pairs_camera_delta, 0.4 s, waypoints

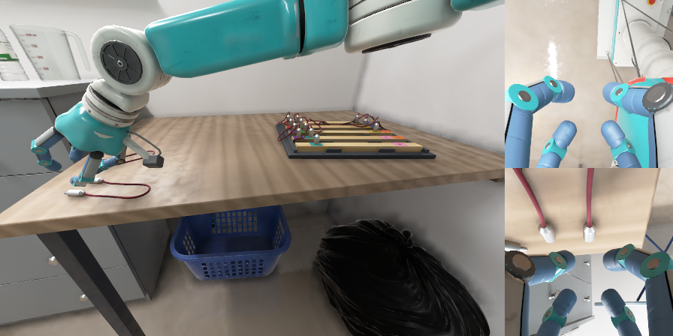R -293 -2 301, -71 61 36, -54 -13 -83, 34, tips 0 -23 123, 24 0 123, 0 24 123, -24 0 123. L -310 -88 -60, 4 94 33, 51 -30 80, 34, tips 0 24 123, 24 0 123, 0 -24 123, -24 0 123. Base. Head -14 29. Camera 204, 0 -88 -48

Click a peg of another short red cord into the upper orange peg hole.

R: position x=-8 y=+13 z=+7 rotation rx=+0.5 ry=+0.4 rz=+0.2 grip=-1 thumb thumb_x=+0 thumb_y=+0 thumb_z=+0 index index_x=+0 index_y=+0 index_z=+0 middle middle_x=+0 middle_y=-1 middle_z=+0 ring ring_x=+0 ring_y=+0 ring_z=+0 | L: position x=+0 y=+0 z=+0 grip=+1 thumb thumb_x=+0 thumb_y=+0 thumb_z=+0 index index_x=+0 index_y=+0 index_z=+0 middle middle_x=+0 middle_y=+0 middle_z=+0 ring ring_x=-1 ring_y=+0 ring_z=+1 | base forward=+0 left=+0 turn_left=+0.0
